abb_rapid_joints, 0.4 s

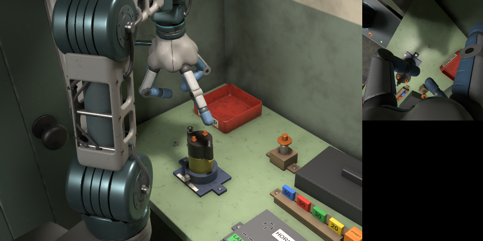R joints -11 -23 2 105 0 72 41, 494 223 159, 0 0 -100, 99 -10 0, 22, tips 0 -20 127, 124 0 138, 0 20 127, -124 0 138. Torso joints 539. Camera -18 -542 767, 45 67 -59, 80 -60 -7
MoveAbsJ [-11.4,-23.4,2.3,105.1,-0.2,72.5,41.0], vmax, fine, tool0;
g_MoveTo 21.7;
Set_thumb [0.0,-20.3,127.5];
Set_index [123.7,0.0,138.4];
Set_middle [0.0,20.3,127.4];
Set_ring [-124.2,0.0,137.9];
Set_torso [538.9];

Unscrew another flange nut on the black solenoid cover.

MoveAbsJ [-14.2,-15.7,-2.5,110.5,-0.3,71.8,73.0], vmax, fine, tool0;
g_MoveTo 22.0;
Set_index [122.9,0.0,139.2];
Set_middle [0.0,21.1,127.2];
Set_ring [-124.1,0.0,138.0];
